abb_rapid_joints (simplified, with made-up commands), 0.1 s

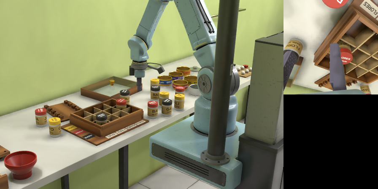R joints 17 31 11 124 -21 30 -47, 470 -56 889, 0 0 -100, -71 71 0, 55. Torso joints 517. Base. Camera -591 1124 1453, 62 -70 -35, -74 -67 1
MoveAbsJ [16.8,31.2,11.4,124.0,-21.4,29.9,-47.1], v10, fine, tool0;
g_MoveTo 55.4;
Set_torso [517.1];
Set_base [0.0,0.0,0.0];

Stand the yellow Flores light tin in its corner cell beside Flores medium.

MoveAbsJ [24.5,30.7,12.0,125.2,-22.0,29.2,-53.4], v400, fine, tool0;
Set_base [0.0,0.1,0.0];
